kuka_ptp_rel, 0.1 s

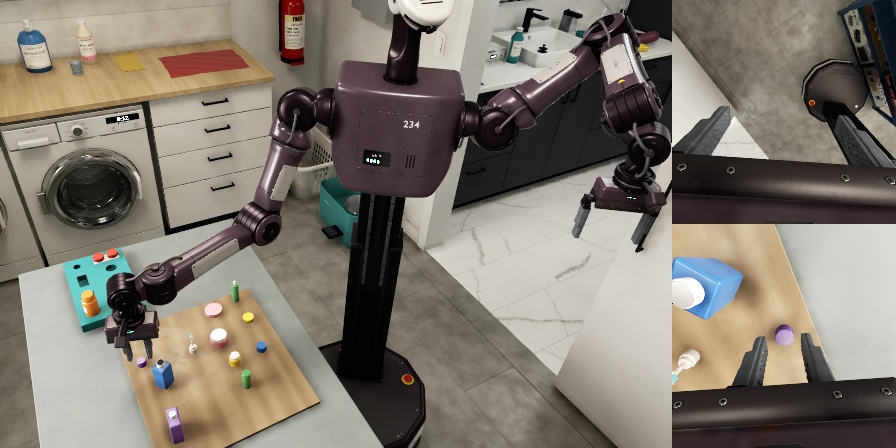R joints 19 14 36 66 24 -89 99, 440 -551 48, 0 0 -100, 31 -95 0, 35. L joints 23 135 -16 120 -77 41 109, 309 451 451, 0 0 -100, 0 -100 0, 110. Torso joints 912. Base. Camera 1217 -49 1085, -80 -5 -60, -10 99 5

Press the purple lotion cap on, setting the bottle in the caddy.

R: PTP_REL {A1 0.39, A2 -0.17, A3 0.52, A4 -1.54, A5 -0.26, A6 1.47, A7 -0.12}
